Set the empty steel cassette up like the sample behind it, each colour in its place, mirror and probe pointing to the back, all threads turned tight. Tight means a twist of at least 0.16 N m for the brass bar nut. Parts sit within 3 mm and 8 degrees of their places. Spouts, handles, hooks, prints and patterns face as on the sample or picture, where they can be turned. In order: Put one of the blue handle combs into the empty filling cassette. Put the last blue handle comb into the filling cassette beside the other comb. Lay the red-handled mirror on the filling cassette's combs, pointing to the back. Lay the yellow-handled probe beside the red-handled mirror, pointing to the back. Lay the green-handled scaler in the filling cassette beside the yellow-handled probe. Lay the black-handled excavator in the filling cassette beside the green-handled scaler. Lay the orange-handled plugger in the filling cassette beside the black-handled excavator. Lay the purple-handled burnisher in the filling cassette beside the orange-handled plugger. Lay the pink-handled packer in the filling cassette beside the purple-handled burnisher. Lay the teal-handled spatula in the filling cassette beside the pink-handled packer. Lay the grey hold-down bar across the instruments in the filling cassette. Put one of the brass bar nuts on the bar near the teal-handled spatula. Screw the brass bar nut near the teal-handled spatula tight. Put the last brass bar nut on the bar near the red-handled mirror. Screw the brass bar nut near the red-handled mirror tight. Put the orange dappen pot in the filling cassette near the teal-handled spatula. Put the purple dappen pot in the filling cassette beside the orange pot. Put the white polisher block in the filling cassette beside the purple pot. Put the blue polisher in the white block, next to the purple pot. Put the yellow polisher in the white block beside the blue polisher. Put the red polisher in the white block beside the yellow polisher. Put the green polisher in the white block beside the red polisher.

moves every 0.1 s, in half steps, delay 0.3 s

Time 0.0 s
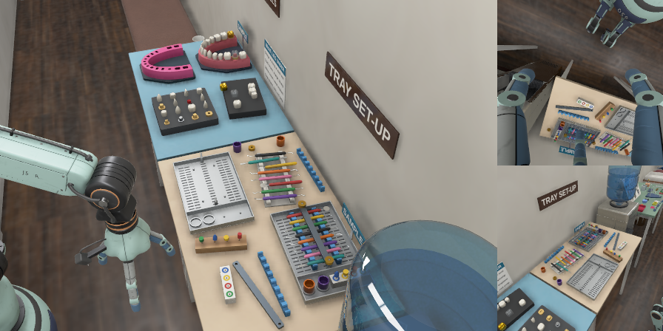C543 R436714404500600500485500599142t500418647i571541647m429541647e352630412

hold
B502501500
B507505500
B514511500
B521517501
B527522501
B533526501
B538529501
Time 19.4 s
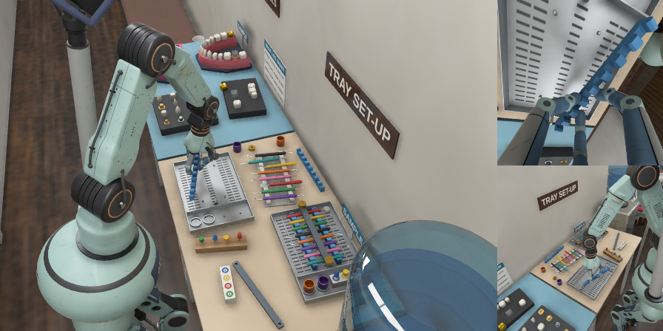C543 R450777551484599498403484484029t500493646i522521647m474515647e438644508

hold
hold
hold
R500510500500498500500
R500520500500496500500
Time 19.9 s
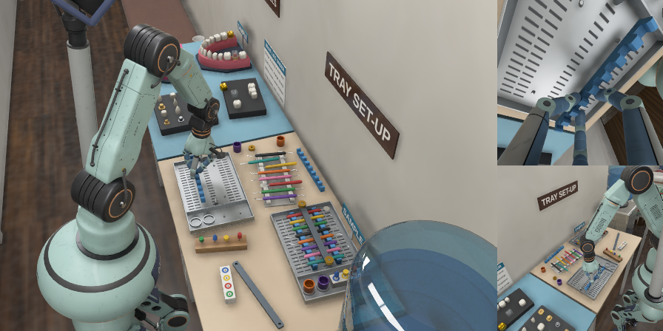C543 R450780552484599495408483465029t500493646i522521647m474515647e439646511

R500514500500496500500
R500504500
hold
hold
hold
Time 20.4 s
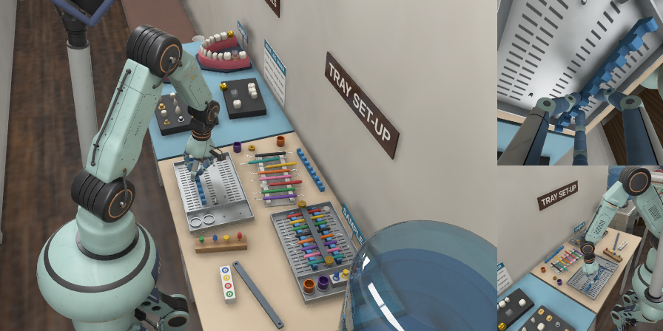C543 R450783552484599494409483463029t500493646i522521647m474515647e440648513

R500508500498500501500
R500516500495498503500
R500518500495498503500
R500516500
R500508500
R500502500
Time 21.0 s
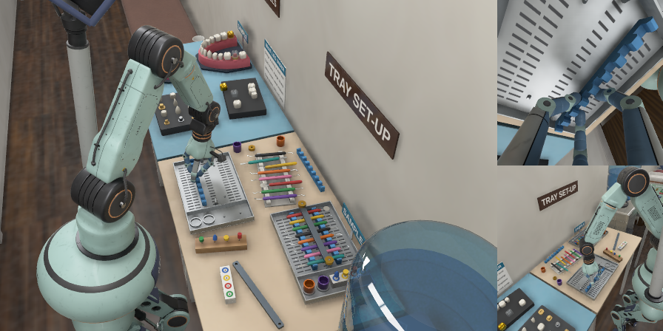C543 R450785552483598492409481463029t500493646i522521647m474515647e442650515

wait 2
Rt500499500i500496500m501499500
Rt500499500i500499500m501500500
Rt500498500i502501500m498501500
Rt500498499i504502500m496502500
Rt500485500i511503500m490505500
Rt500473500i517505499m486507500
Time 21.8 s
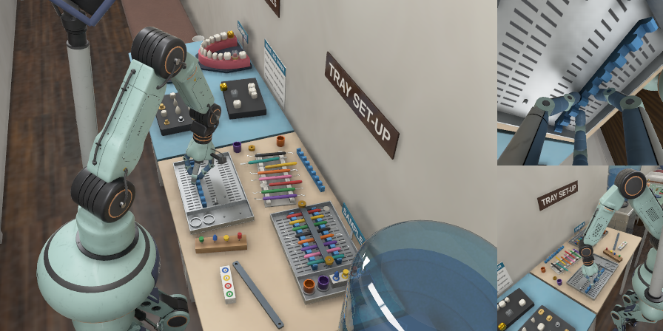C543 R450787552483598492409481463031t500491647i522521647m474516647e442651516

Rt500478500i516502499m491504500
Ri507499500m498501500
Rt500496500i499496500m505497500
R500502500i493495500m508496500
Rt500498501i492494500
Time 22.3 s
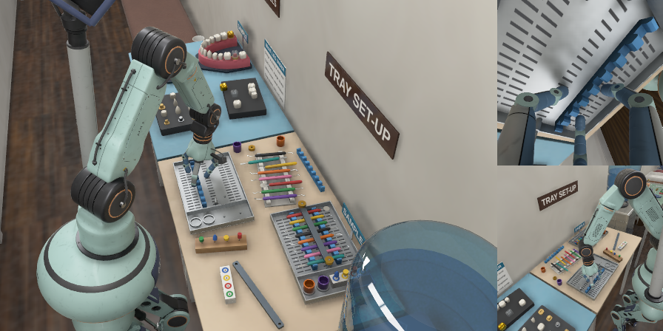C543 R450787552483598492409481463066t500467646i539525647m462522647e442651516

hold
Ri494496500
Ri494495499
Ri493495499
Rt500498501
